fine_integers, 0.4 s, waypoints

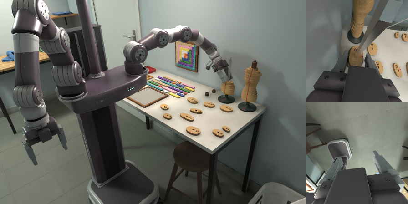R 307 -399 1006, 0 0 -100, 0 -100 0, 94. L 315 715 911, 67 -6 -74, -10 -99 -1, 53. Base. Camera 1003 -499 1514, -67 56 -49, 67 74 -6
30724,-39945,100578,31411,2,-34,9400,31537,71478,91148,28991,-1510,11236,5301,0,0,0

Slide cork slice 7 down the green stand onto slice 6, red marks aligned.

30638,-39985,100587,31417,2,-8,9400,25251,66991,93884,28605,-1706,12283,4901,16,2,0
